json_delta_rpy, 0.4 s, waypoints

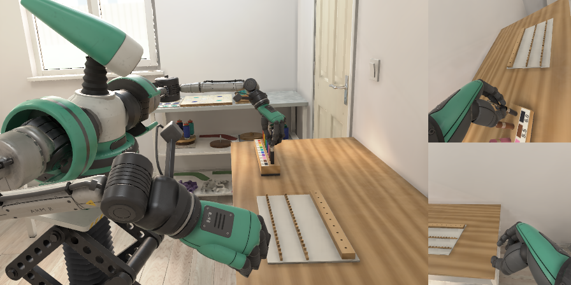R 512 -388 211, 2 60 -80, 100 -3 0, 13, tips 15 27 124, 15 67 126, 6 44 74, -10 41 66, -21 39 60. L 475 460 127, 0 -1 -100, -84 54 0, 3, tips 15 -38 124, 23 -57 124, 6 -56 125, -10 -43 56, -22 -42 51. Base. Camera 603 -880 522, -24 93 -28, 97 24 -5

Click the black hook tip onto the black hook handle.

{"right": {"position": {"x": 0.9, "y": 0.7, "z": -0.3}, "rotation": {"roll": 0.0, "pitch": 0.2, "yaw": -0.3}, "thumb": {"thumb_x": -0.1, "thumb_y": 0.1, "thumb_z": 0.0}, "index": {"index_x": -0.5, "index_y": -0.5, "index_z": -0.3}, "middle": {"middle_x": 0.0, "middle_y": -0.1, "middle_z": 0.0}, "ring": {"ring_x": -0.1, "ring_y": 0.0, "ring_z": -0.1}, "little": {"little_x": 0.2, "little_y": 0.0, "little_z": 0.1}}, "left": {"position": {"x": -1.6, "y": 3.6, "z": -4.6}, "rotation": {"roll": -7.9, "pitch": -5.0, "yaw": 0.4}, "grip": 0.00, "thumb": {"thumb_x": 0.7, "thumb_y": -15.5, "thumb_z": -5.8}, "index": {"index_x": -1.3, "index_y": 7.3, "index_z": -2.2}, "middle": {"middle_x": -0.2, "middle_y": 7.0, "middle_z": -3.0}, "ring": {"ring_x": -0.1, "ring_y": -0.3, "ring_z": -0.2}, "little": {"little_x": 0.7, "little_y": 1.1, "little_z": 1.1}}, "base": {"forward": 0.2, "left": -0.8, "turn_left": 0.0}}
